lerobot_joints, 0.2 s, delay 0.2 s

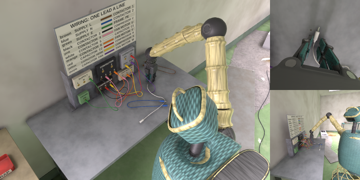R joints 145 24 5 105 -35 -45 96, 728 -358 27, 1 -3 -100, -98 -20 0, 23. Torso joints 459. Base. Camera -189 483 1193, 55 -42 -72, -61 -79 0
{"j1.pos": 145.1, "j2.pos": 23.5, "j3.pos": 5.4, "j4.pos": 104.5, "j5.pos": -35.0, "j6.pos": -44.9, "j7.pos": 95.5, "grip.pos": 21, "t1.pos": 458.7, "forward.pos": 0.0, "left.pos": 0.0, "turn_left.pos": 0.0}

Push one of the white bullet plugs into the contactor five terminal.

{"j1.pos": 144.4, "j2.pos": 23.6, "j3.pos": 5.6, "j4.pos": 104.7, "j5.pos": -35.7, "j6.pos": -44.1, "j7.pos": 96.2, "grip.pos": 21, "t1.pos": 457.9, "forward.pos": 0.1, "left.pos": 0.0, "turn_left.pos": 0.0}
